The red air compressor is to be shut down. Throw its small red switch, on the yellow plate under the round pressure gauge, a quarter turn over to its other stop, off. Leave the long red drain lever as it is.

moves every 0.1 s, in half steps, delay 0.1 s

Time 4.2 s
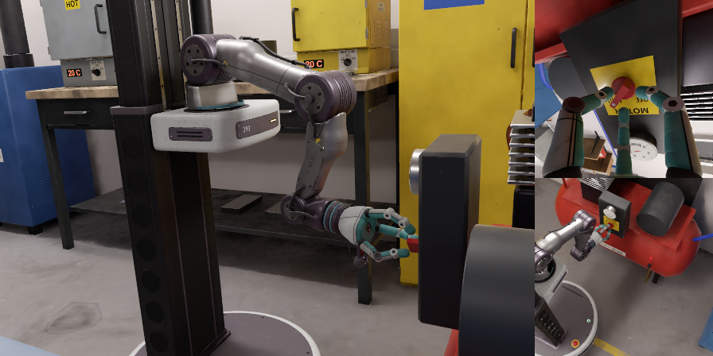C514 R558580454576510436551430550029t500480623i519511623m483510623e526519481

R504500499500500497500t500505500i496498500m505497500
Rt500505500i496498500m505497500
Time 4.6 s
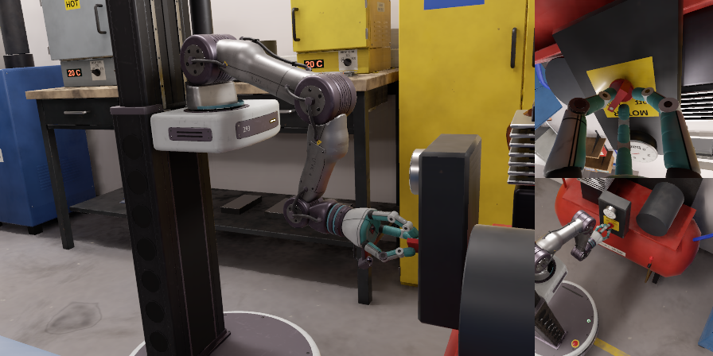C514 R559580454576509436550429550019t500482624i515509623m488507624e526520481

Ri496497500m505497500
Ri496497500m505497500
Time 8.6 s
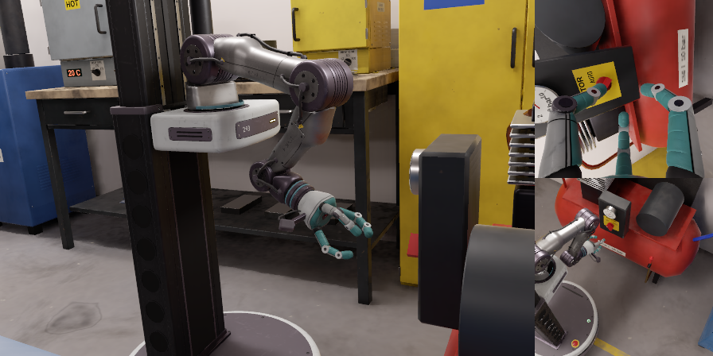C514 R537582465565542437516573566048t500469623i527515623m474515623e524513477

R499500499500500500500
hold
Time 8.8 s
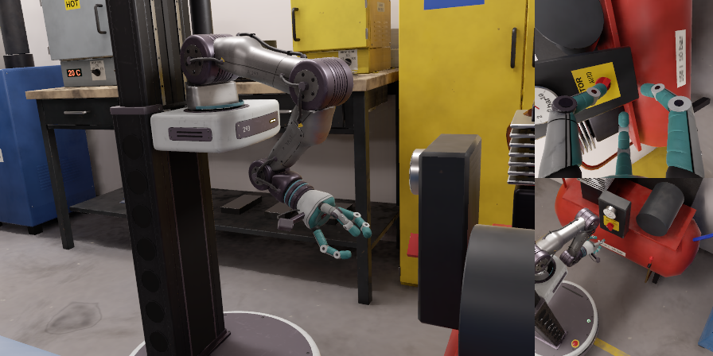C514 R536582465565543437516573566048t500469623i527515623m474515623e524513477

hold
hold
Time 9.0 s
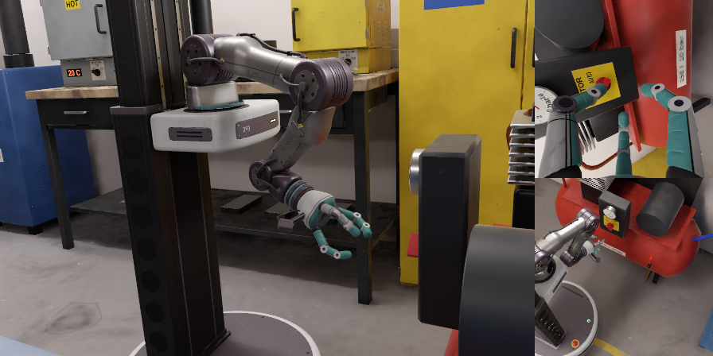C514 R536582465565542437516573566048t500469623i527515623m474515623e524513477

hold
hold
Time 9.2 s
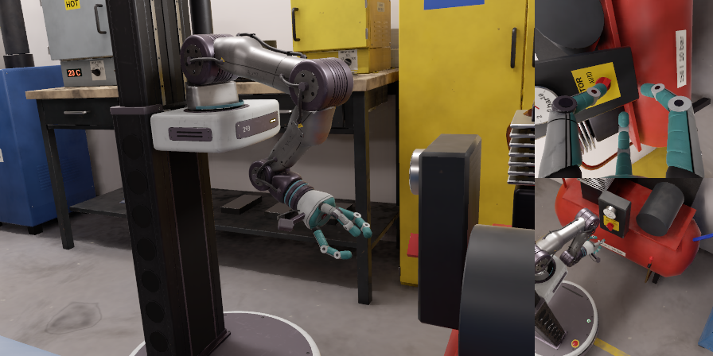C514 R536582465565542437516573566048t500469623i527515623m474515623e524513477

hold
hold
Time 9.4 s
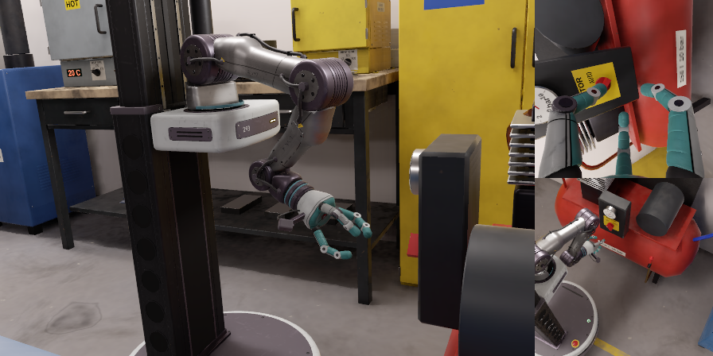C514 R536582465565542437516573566048t500469623i527515623m474515623e524513477

hold
hold
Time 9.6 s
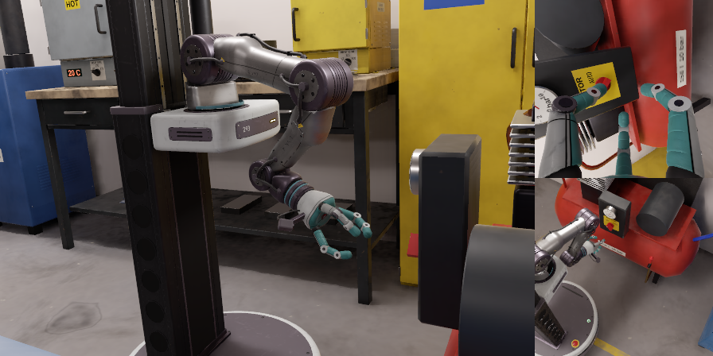C514 R536582465565542437516573566048t500469623i527515623m474515623e524513477

hold
hold
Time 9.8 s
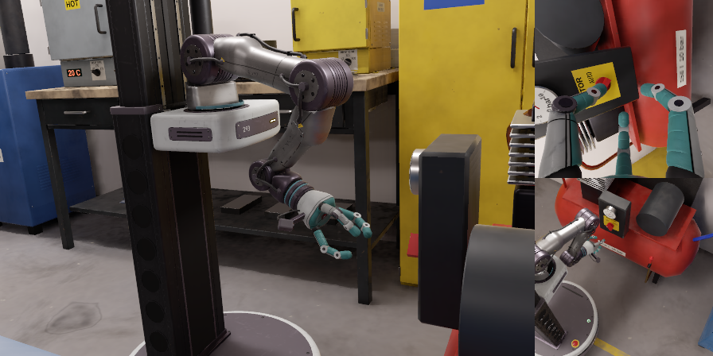C514 R536582465565542437516573566048t500469623i527515623m474515623e524513477

hold
hold
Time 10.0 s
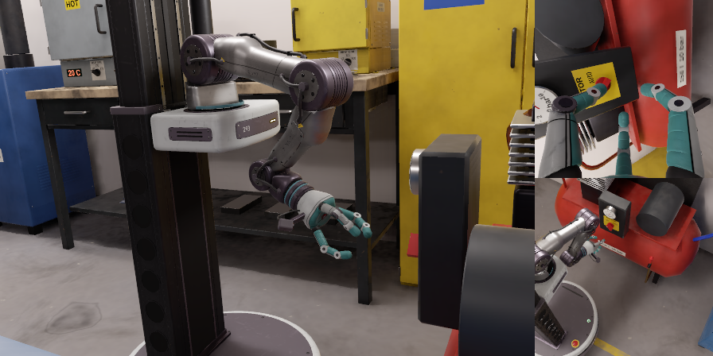C514 R536582465565542437516573566048t500469623i527515623m474515623e524513477

done
